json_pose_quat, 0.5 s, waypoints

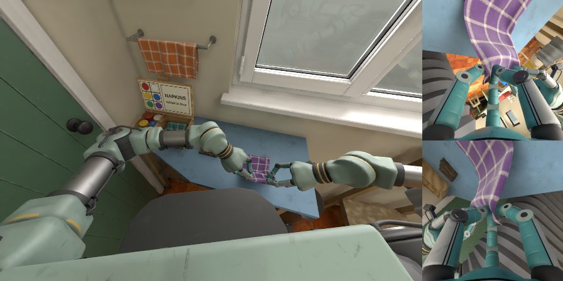R 290 -255 110, 25 62 -75, -96 5 -29, 1, tips 0 -9 145, 8 5 145, -7 3 145. L 319 -179 110, -24 -61 -75, 72 -63 28, 0, tips 0 6 148, 8 -6 149, -6 -2 147. Base. Head -6 52. Camera 99 -10 623, 61 -6 -79, -10 -100 0
{"right": {"position": [0.290, -0.255, 0.110], "rotation": [0.332, -0.678, 0.642, 0.129], "gripper": 0.001, "thumb": [0.000, -0.009, 0.145], "index": [0.008, 0.005, 0.145], "middle": [-0.007, 0.003, 0.145]}, "left": {"position": [0.319, -0.179, 0.110], "rotation": [0.257, 0.871, 0.342, -0.241], "gripper": 0.000, "thumb": [0.000, 0.006, 0.148], "index": [0.008, -0.006, 0.149], "middle": [-0.006, -0.002, 0.147]}, "base": [0.000, 0.000, 0.000], "head": [-0.100, 0.902]}

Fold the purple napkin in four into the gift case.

{"right": {"position": [0.347, -0.261, 0.206], "rotation": [0.267, -0.715, 0.640, 0.089], "gripper": 0.003, "thumb": [0.000, 0.005, 0.137], "index": [-0.009, -0.005, 0.133], "middle": [0.010, -0.006, 0.134]}, "left": {"position": [0.376, -0.186, 0.204], "rotation": [0.193, 0.906, 0.339, -0.165], "gripper": 0.019, "thumb": [0.000, -0.013, 0.136], "index": [-0.018, 0.010, 0.130], "middle": [0.016, 0.009, 0.131]}}
